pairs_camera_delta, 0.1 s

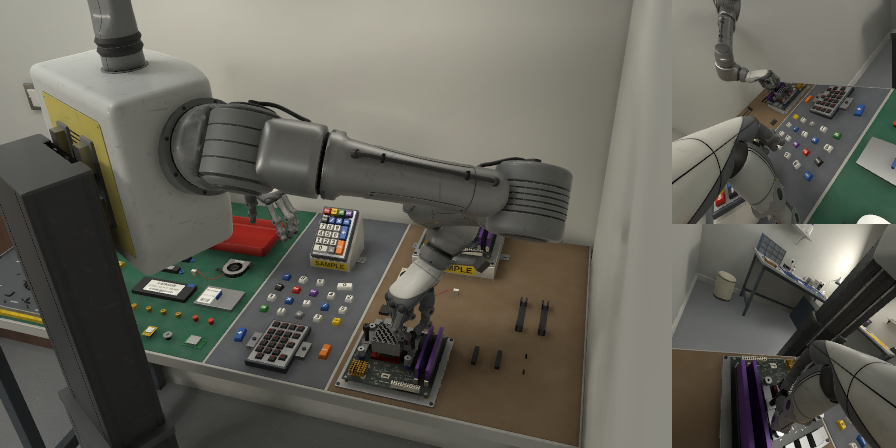R 147 216 1221, 5 88 47, -86 27 -42, 1, tips 18 39 122, 19 63 123, 7 49 68, -11 46 61. L -161 7 1484, 8 86 51, -76 -28 59, 104, tips 9 10 133, 25 -112 135, 7 -113 135, -11 -113 131. Base. Camera 880, -7 -86 -51

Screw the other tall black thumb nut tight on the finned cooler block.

R: position x=+1 y=+0 z=+0 rotation rx=+2.9 ry=+26.5 rz=+15.8 grip=-1 thumb thumb_x=-1 thumb_y=+11 thumb_z=-4 index index_x=+2 index_y=-11 index_z=-5 middle middle_x=+0 middle_y=+0 middle_z=+0 ring ring_x=+0 ring_y=+0 ring_z=+0 | L: position x=+0 y=+0 z=-1 rotation rx=+0.1 ry=+0.0 rz=+0.0 | base forward=+0 left=+0 turn_left=+0.0
